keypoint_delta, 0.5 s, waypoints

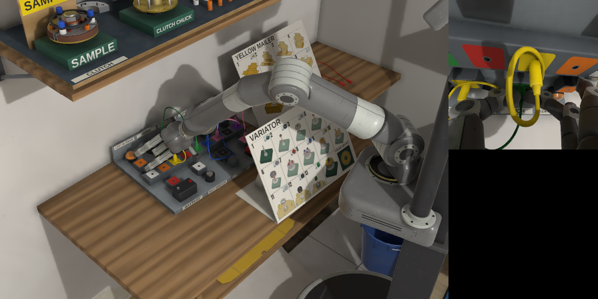R -225 1198 1502, -52 74 41, -65 -4 -76, 3, tips 0 -17 159, 30 95 177, 0 10 161, -30 94 177. Base. Camera 2116, -1 63 78, 100 1 0

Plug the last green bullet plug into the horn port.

R500507499497501495503501502t500525482i500501499m500464470r500502499 B500500500
